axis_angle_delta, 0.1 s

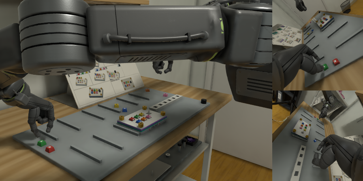R 440 -128 139, 0 0 -100, 36 93 0, 4, tips 15 27 90, 15 52 92, 6 36 62, -8 34 55, -18 33 50. L 519 336 51, 0 -1 -100, -10 100 -1, 10, tips 13 -23 104, 13 -56 106, 5 -36 62, -8 -34 55, -18 -33 50. Base. Camera -41 673 361, 58 -76 -30, -79 -61 3

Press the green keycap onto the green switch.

right position: 0.0 0.0 0.0; gripper: 0.4; thumb: 0.0 0.0 0.0; index: 0.0 0.0 0.0; ring: 0.0 0.0 0.0; little: 0.0 0.0 0.0
left position: 0.2 0.6 -0.7; rotation: 0.80 -0.38 0.46 0.5; gripper: 1.0; thumb: 0.0 0.0 0.1; index: 0.1 0.0 0.0; middle: 0.0 0.0 0.0; ring: 0.0 0.0 0.0; little: 0.0 0.0 0.0
